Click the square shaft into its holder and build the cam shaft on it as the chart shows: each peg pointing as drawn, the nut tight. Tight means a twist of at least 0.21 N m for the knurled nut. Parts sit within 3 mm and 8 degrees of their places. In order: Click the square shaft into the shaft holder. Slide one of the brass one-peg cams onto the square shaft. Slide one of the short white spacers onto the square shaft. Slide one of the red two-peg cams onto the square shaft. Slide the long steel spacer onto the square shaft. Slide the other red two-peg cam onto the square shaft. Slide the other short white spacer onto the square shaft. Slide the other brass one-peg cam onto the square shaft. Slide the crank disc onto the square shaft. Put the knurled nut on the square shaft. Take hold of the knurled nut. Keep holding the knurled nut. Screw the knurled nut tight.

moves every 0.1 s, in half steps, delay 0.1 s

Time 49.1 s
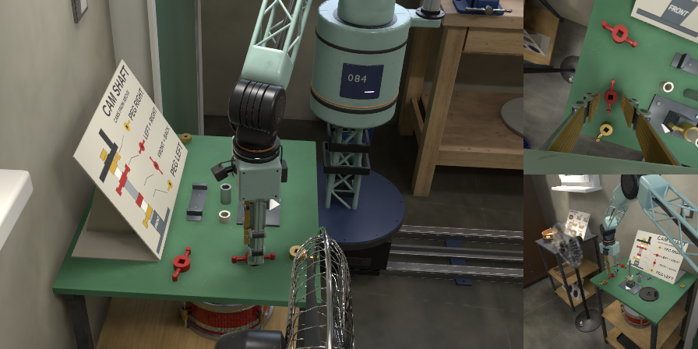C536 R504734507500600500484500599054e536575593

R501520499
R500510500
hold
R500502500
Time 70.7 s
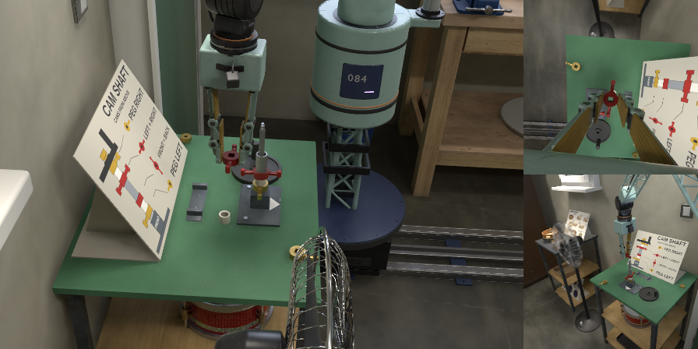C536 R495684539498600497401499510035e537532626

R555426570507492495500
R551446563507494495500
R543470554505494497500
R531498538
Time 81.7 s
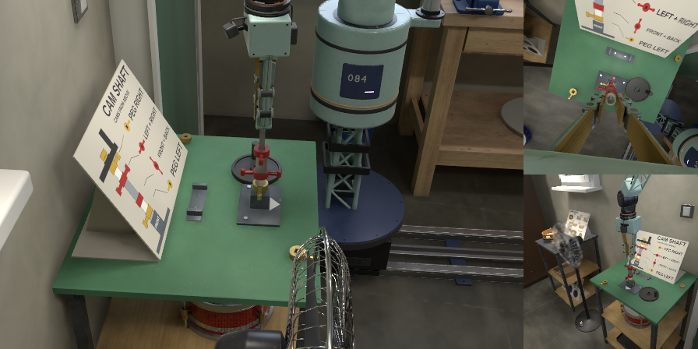C536 R507681554500600500488500599024e545521637

R500510500
R499510499
R500510500
R500512500
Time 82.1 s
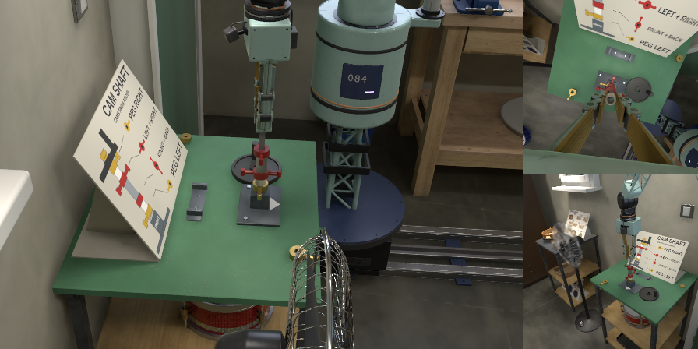C536 R507683555500600500488500599024e544522636

R500512500
R500512500
R500508500
hold
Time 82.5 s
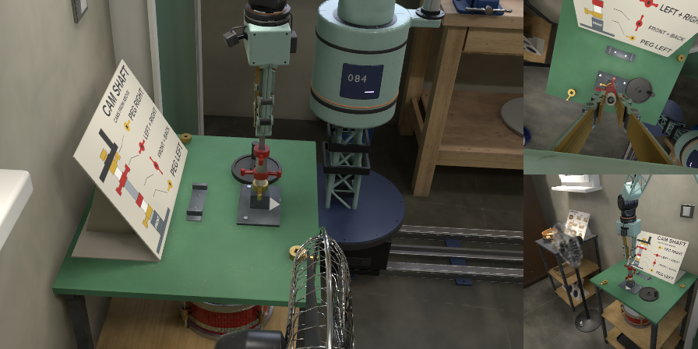C536 R507686555500600500488500599024e544523635

hold
R500520500
R500540500
R501544499
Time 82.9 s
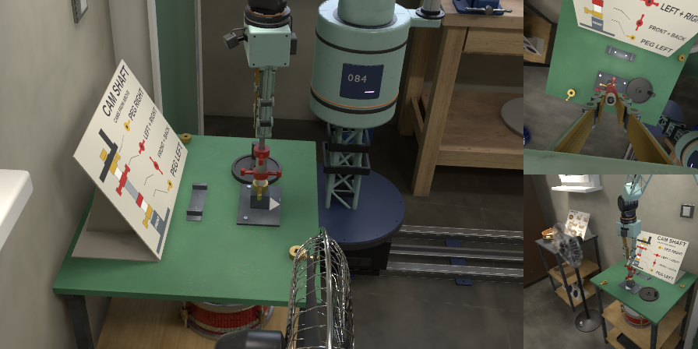C536 R507689555500600500488500599024e543525633

R501532501
R501520501
R501514501499500499517
hold
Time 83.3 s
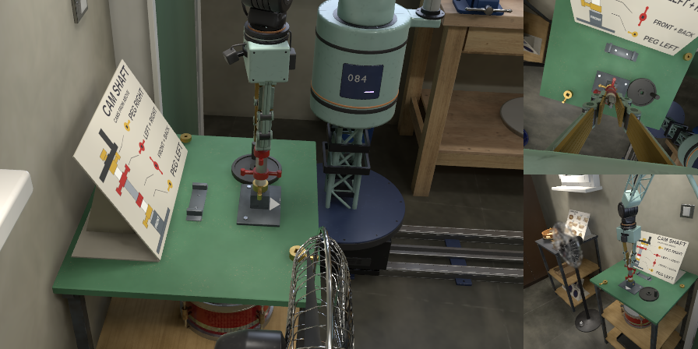C536 R507695555500600500488500599024e542527630

hold
hold
hold
hold
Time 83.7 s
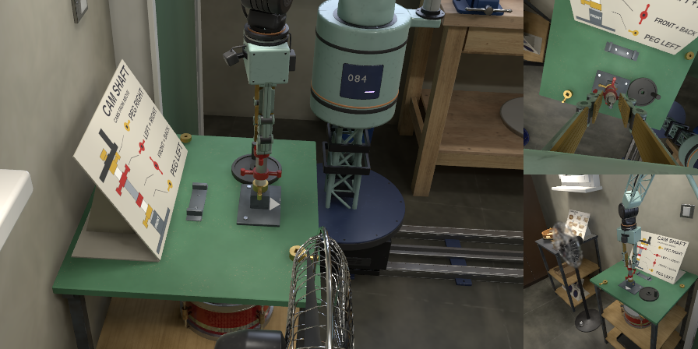C536 R508695555500600500488500599042e542527630

hold
hold
R523492501
R550486501500502500512
R574490488500506503500
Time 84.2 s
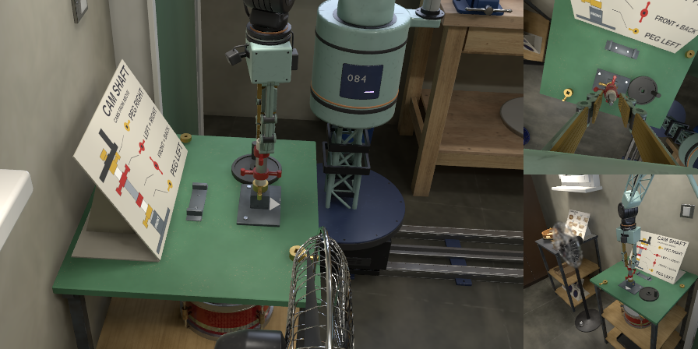C536 R515693555500600499489501599048e545525631

R583510467501512501500
R564544439501518499500
R533570417501524499500
R511588406500528497500
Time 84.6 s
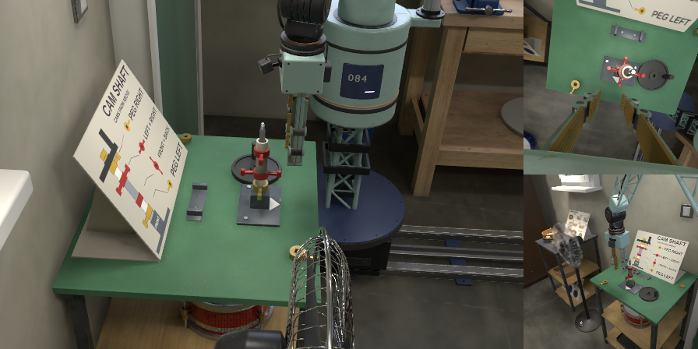C536 R526701543499600501502499600054e552532621

R507588405497526497500
R504584408496526499500
R505580413494524500500
R504570426494520500500
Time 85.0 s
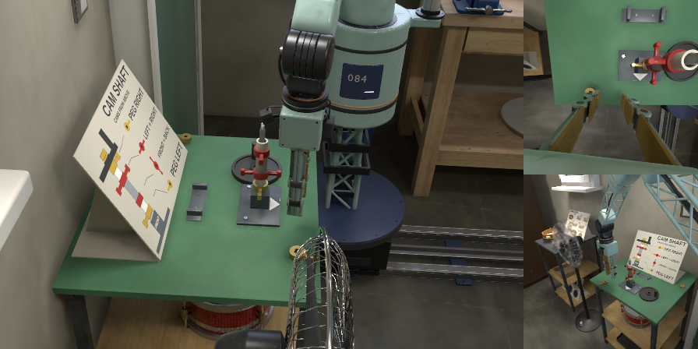C536 R528721522500600503523497597054e550552603

R502556438493518502500
R501544453493514502500
R501532466494510500500
R500518479
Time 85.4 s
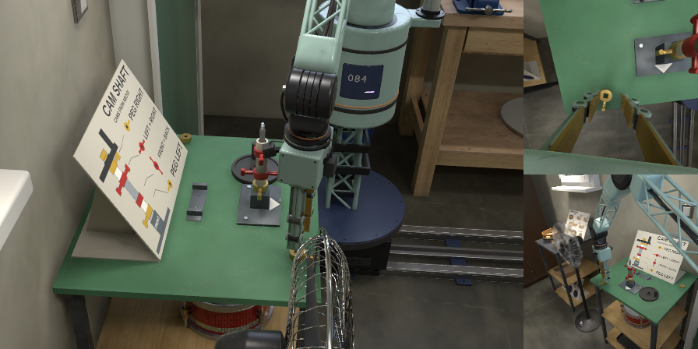C536 R528729513500600502532498595054e550564594

R498510487494502500500
R500504494
hold
hold
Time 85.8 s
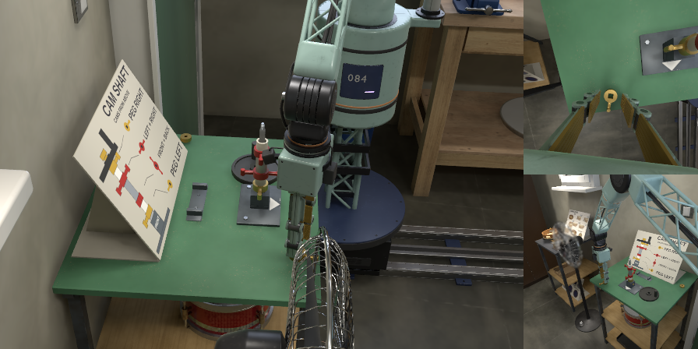C536 R528731511500600500533500595054e550565594

hold
R499516501
R499530501
R499530499
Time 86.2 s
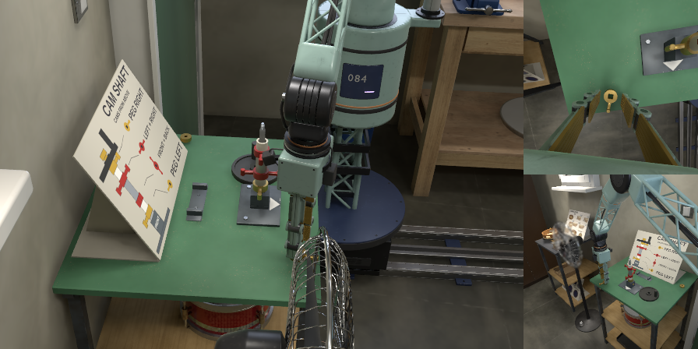C536 R528734512500600500533500595054e550567593

R499518499
R500510500
R500508500
hold
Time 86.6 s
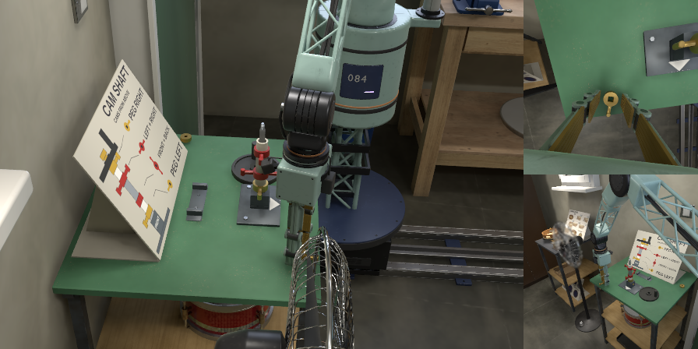C536 R528737511500600500533500595054e549569592

R500500500500500500460
R500502500500500500460
R500502500500500500460
R500500500500500500460
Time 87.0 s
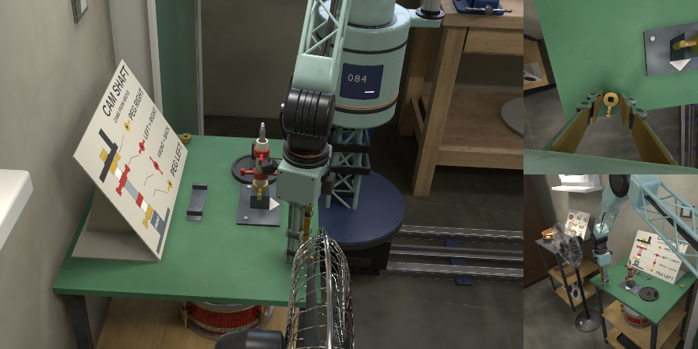C536 R528737511500600500533500595035e549569592

hold
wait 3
R500476503500498500500
R498448506500492500500
R493418517500474500500
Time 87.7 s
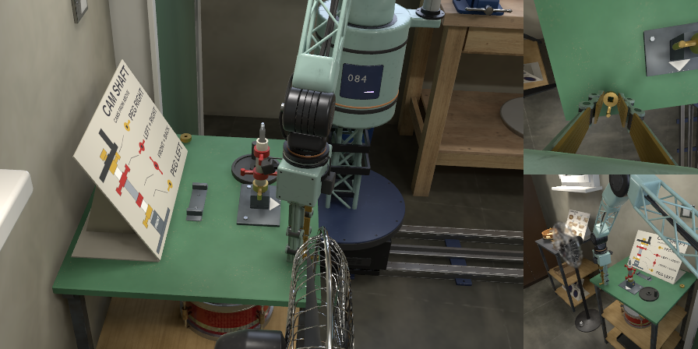C536 R528734512500600500531500595035e550565594

R486406531503456500500
R480400541503440500500
R476400548503428500500
R475404550504424498500
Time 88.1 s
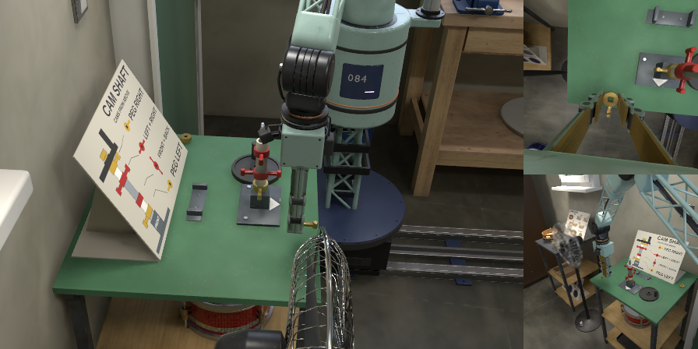C536 R525714518499600498495502600035e550548606

R476406551504424498500
R475410550506424500500
R475408550504424501500
R476410551504422501500
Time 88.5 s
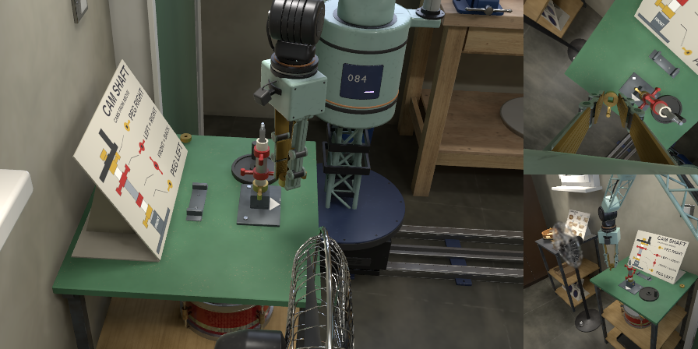C536 R519694529500600498441501580035e549534620

R474414554503424500500
R471424560504426498500
R470438564506432500500
R467464564504442501500
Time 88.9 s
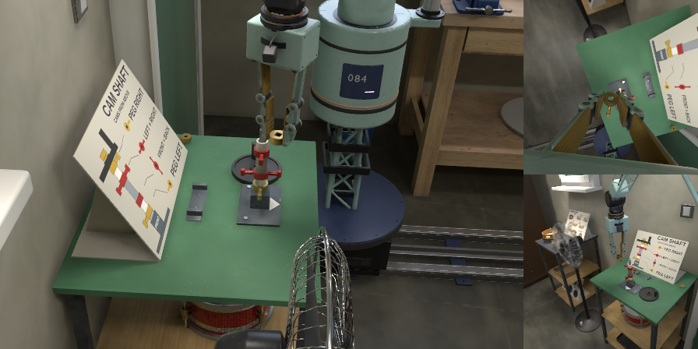C536 R514676542500600498407501536035e548522634

R470490564504454501500
R476510548503470500500
R486520528503484500500
R494520513504492501500
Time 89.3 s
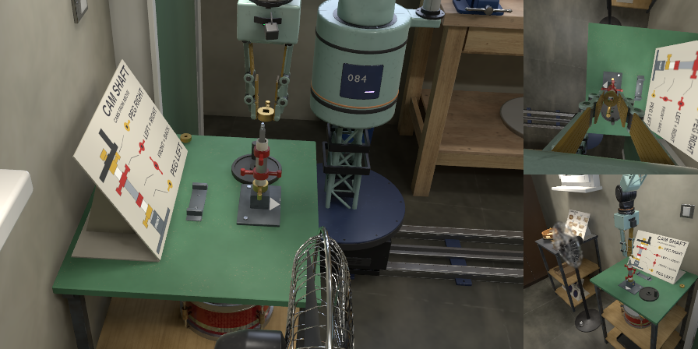C536 R508675554501600499400501507035e546519640

R497514503
hold
hold
hold
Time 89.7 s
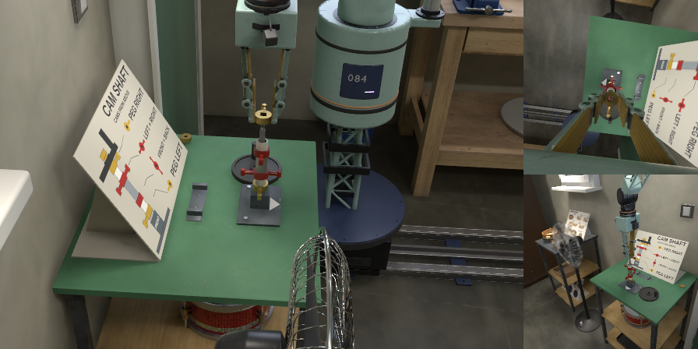C536 R507678554500600501400500504035e545520638

R500500500
R499504501
R499508501
R500510500
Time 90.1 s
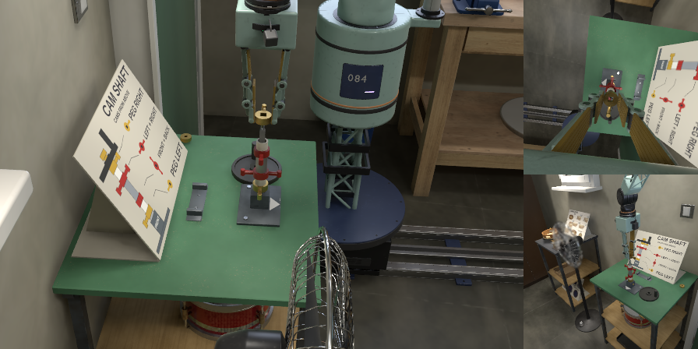C536 R507678554500600501400500504035e545520638

R500510500
R500510500
R500510500
R500510500
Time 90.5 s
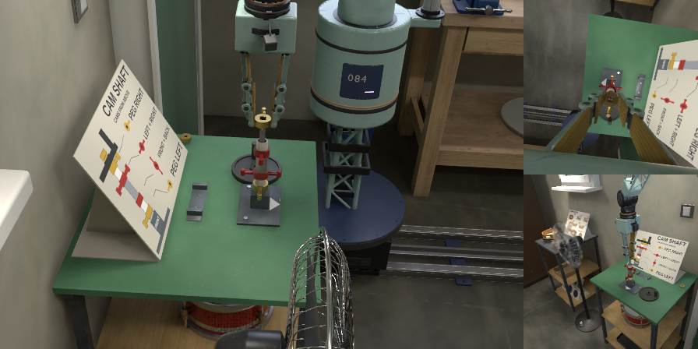C536 R507681554500600501400500504035e545521637

R501510501
R501510501
R500510500
R500510500
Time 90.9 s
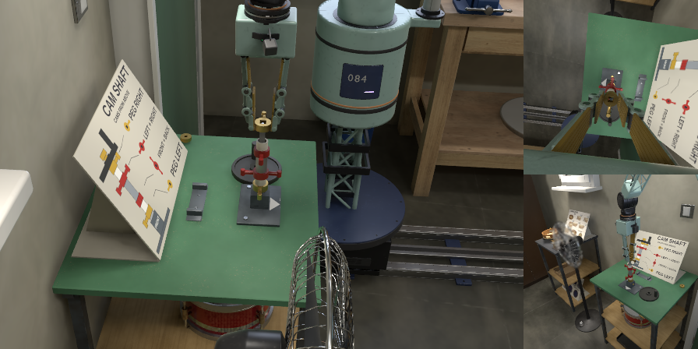C536 R507683554500600501400500504035e544522636

R500512500
R500512500
R500510500
hold
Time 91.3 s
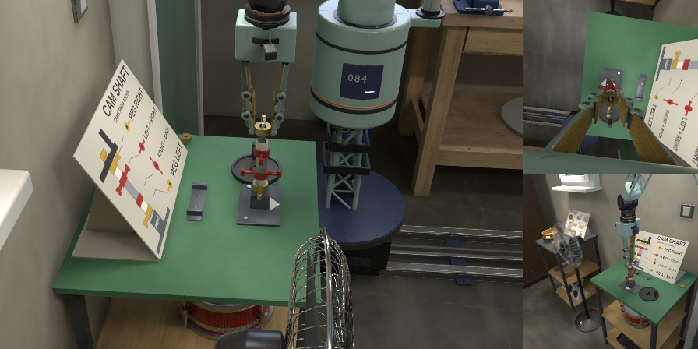C536 R507686554500600501400500504035e544523635

R500500500
hold
hold
R500508500
R500518500
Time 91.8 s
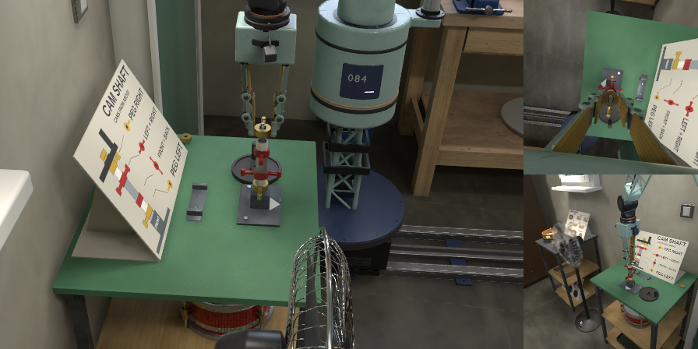C536 R507686555500600501400500504035e543523634

R500520500
R500514500
R500508500
R500506500500500500517
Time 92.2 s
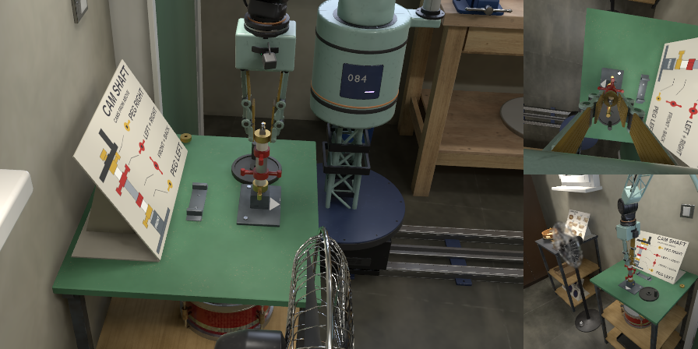C536 R507690554500600500400500504035e543525633

hold
hold
hold
hold
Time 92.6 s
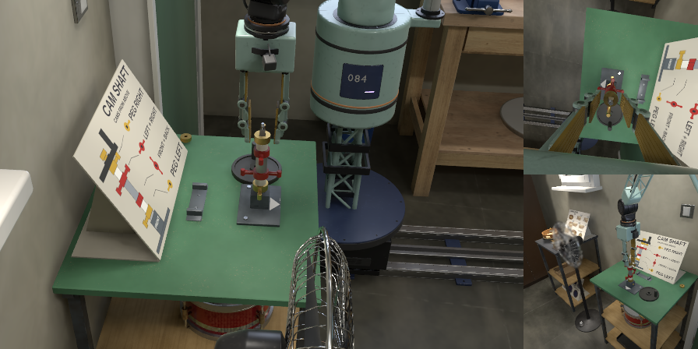C536 R507690555500600501400500504052e543525632

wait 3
R501492523
R502486549500500500540
R502492582499502499540
R500514596499506499540
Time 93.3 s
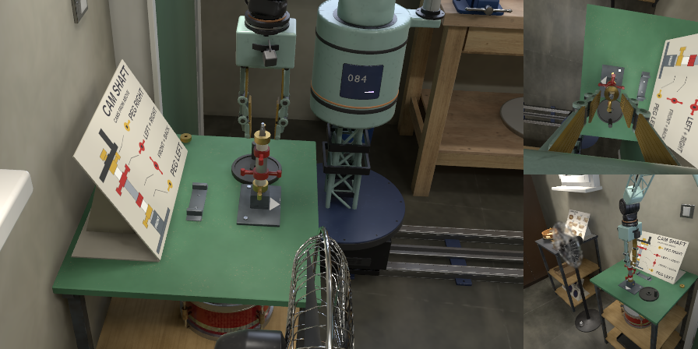C536 R508689562500600500400500505056e543520639

R497554591500510500540
R495588573503512500540
R494608556504512498540
R492604549503512500540
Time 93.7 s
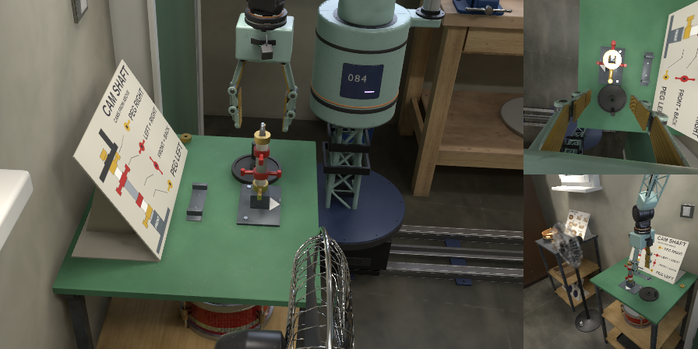C536 R507703580500600499401500512112e537522639

R494588540501510501529
R496574531501508501500
R497552524501508501500
R495538517
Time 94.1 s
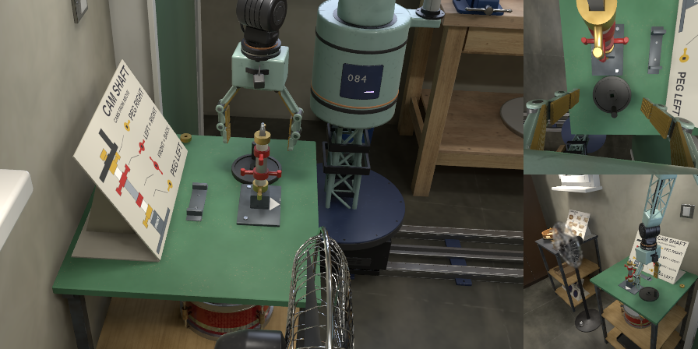C536 R506721588501600500402501520148e530531632

R498524511499502501500
R499514507
hold
hold
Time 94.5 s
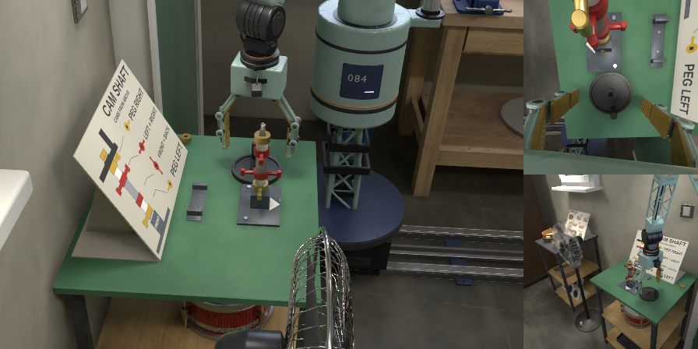C536 R505726590500600499402500521148e528533630

hold
R500522500
R501544499
R501554499
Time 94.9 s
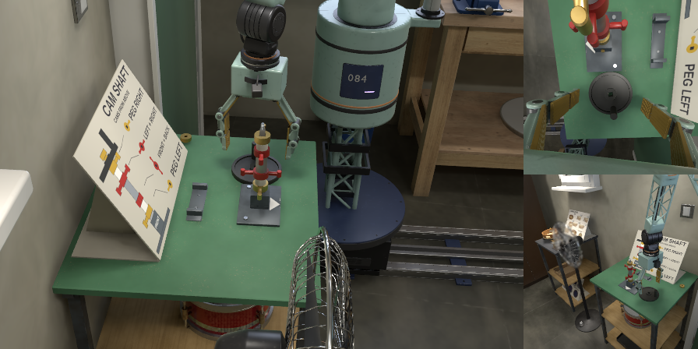C536 R505731590500600500402500521148e527536627

R501546501
R500534500
R500524500
R500512500
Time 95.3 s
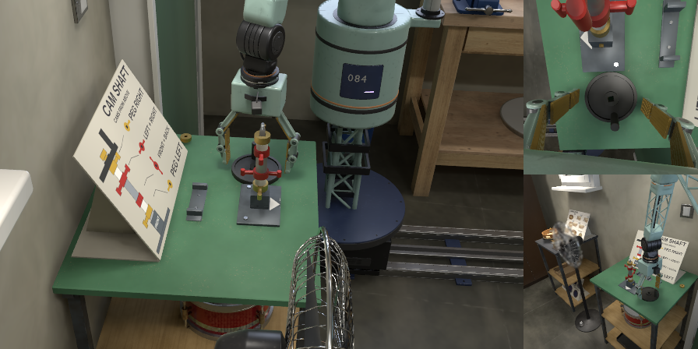C536 R505738590500600500402500521148e524542623

R500508500
hold
hold
hold
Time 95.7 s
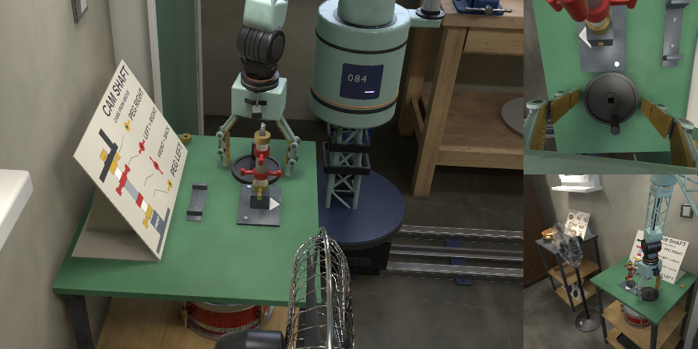C536 R505740590500600499402500521148e524543622

R500500500500500500460
R500500500500500500460
R500500500500500500460
R500500500500500500460
R500500500500500500490
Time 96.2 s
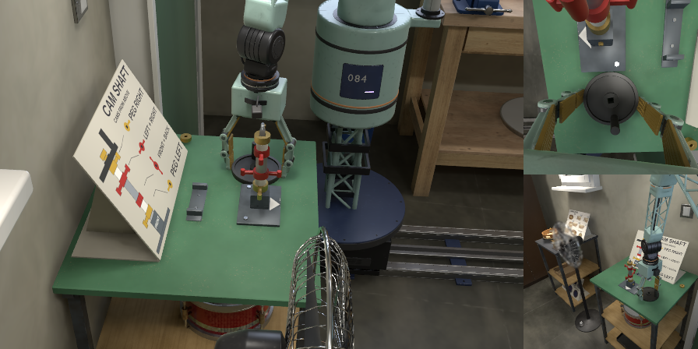C536 R505740590500600499402500521129e524543622

R500500500500500500490
R500500500500500500490
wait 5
R500478500
R500450500500502500500
